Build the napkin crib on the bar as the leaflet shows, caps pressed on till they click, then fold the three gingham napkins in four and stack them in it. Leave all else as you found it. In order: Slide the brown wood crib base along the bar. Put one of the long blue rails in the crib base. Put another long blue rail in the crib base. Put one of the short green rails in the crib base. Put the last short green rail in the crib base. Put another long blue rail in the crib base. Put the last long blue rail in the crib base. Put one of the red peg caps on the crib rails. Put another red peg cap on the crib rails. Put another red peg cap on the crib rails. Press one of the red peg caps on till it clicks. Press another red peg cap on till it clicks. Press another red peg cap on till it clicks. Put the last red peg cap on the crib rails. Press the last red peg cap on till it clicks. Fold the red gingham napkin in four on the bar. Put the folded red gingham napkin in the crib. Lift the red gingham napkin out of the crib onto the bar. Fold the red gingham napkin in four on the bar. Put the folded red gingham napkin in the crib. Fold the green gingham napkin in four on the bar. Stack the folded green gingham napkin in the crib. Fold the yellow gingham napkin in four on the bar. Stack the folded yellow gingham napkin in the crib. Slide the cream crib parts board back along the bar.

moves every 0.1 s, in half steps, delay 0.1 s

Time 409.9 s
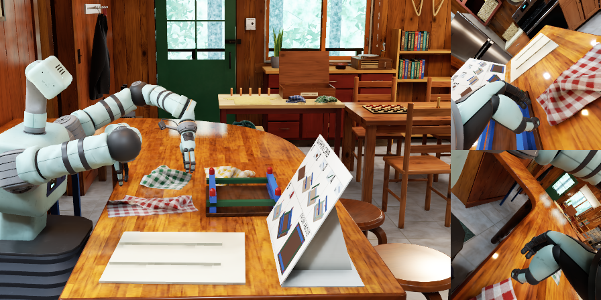C513 R411631705500600500497500600032t513517604i518561605m503562605e423576614 L467617695500600500472500596026t513479604i518441605m504440605e410567776

R498502421498490500500 L500524466500504500500m500501501e547532443
R498504421498490500500 L503522464500504498500t499507501m500499501e548536442
R498504423498492500500 L503524464500506498500e545540443
R498506423498492500500 L500528466
R497512425498492500500 L500530470500502500500
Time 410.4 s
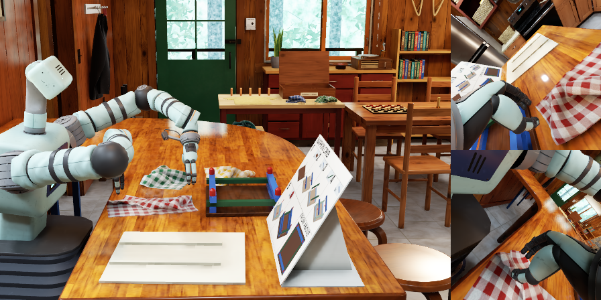C513 R412631684500600501488499599032t513517604i518562605m503562605e418580591 L469624686500600500477500597026t513480604i518442605m504441605e416570769

R497522431498492500500 L501532474500502500500
R496536449 L499528478
R496546469 L498524484
R496540483498500500500 L497518490
R495526491 L497512494
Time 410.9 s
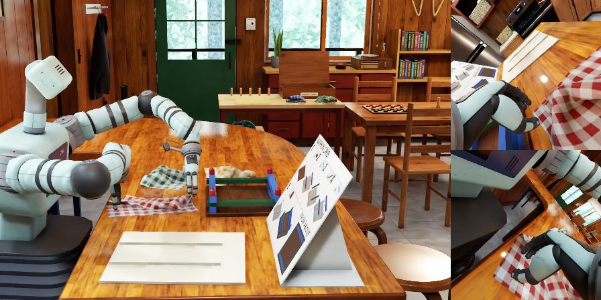C513 R413639669500600501484499599032t513517604i518562605m503562605e411588574 L470632679499600500478500598026t513480604i518442605m504441605e420574763

R494514497 L496506498
hold
hold
hold
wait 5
R495502507 L494500501
